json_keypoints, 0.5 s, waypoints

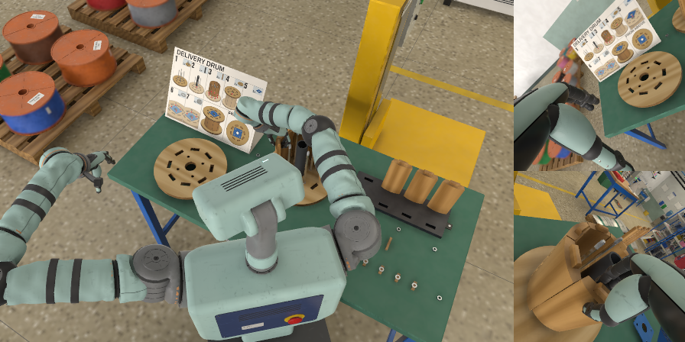R 545 -161 179, -1 -2 -100, -27 -96 2, 15, tips 12 26 104, 17 53 105, 3 54 105. L 398 380 346, 0 0 -100, -94 34 0, 81, tips 13 10 103, 18 -89 104, 3 -90 105. Base. Camera -323 62 1289, 57 -9 -82, -18 -98 -1
{"right": {"points": [546.1, -158.3, 299.4, 549.5, -144.3, 179.1, 540.1, -177.5, 179.9], "thumb": [12.4, 26.1, 103.8], "index": [17.2, 52.9, 105.2], "middle": [3.4, 53.6, 105.1]}, "left": {"points": [398.2, 380.4, 465.9, 351.0, 397.2, 345.8, 445.7, 363.2, 346.0], "thumb": [12.7, 10.3, 103.3], "index": [17.8, -89.0, 104.3], "middle": [3.4, -89.5, 105.2]}, "base": [0.0, 0.0, 0.000]}

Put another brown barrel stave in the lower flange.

{"right": {"points": [545.4, -158.0, 289.5, 546.9, -150.9, 169.3, 541.4, -170.2, 169.8], "thumb": [13.9, 44.1, 97.0], "index": [16.8, 40.4, 100.9], "middle": [3.2, 47.3, 102.8]}, "left": {"points": [398.0, 380.5, 465.9, 350.9, 397.4, 345.8, 445.6, 363.4, 346.0]}}
